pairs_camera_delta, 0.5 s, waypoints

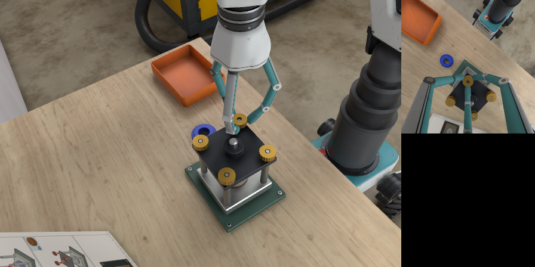R 68 -25 604, 8 61 79, 62 59 -52, 23, tips 0 -18 200, 15 10 199, -16 8 200. Camera 594, -8 -61 -79

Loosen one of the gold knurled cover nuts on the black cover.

position x=+0 y=+0 z=+0 rotation rx=-5.5 ry=-42.1 rz=-54.0 grip=-16 thumb thumb_x=+0 thumb_y=+16 thumb_z=-5 index index_x=-19 index_y=-13 index_z=-8 middle middle_x=+22 middle_y=-9 middle_z=-8
